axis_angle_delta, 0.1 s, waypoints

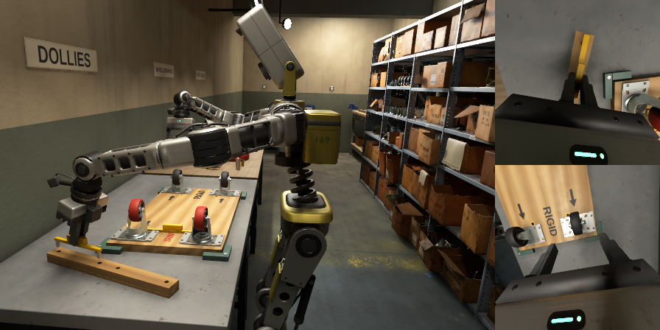R 480 -230 206, 0 31 -95, 100 -1 0, 80. L 576 410 77, 30 -11 -95, -32 -95 0, 11. Base. Camera 98 1209 470, 6 -97 -22, -100 -7 3

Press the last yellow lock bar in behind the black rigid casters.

right position: 0.0 -0.1 0.0; rotation: 0.44 0.18 -0.88 0.7
left position: -0.9 -2.1 5.6; rotation: 0.12 0.49 0.87 0.5; gripper: 0.0
base: 0.0 0.0 0.0
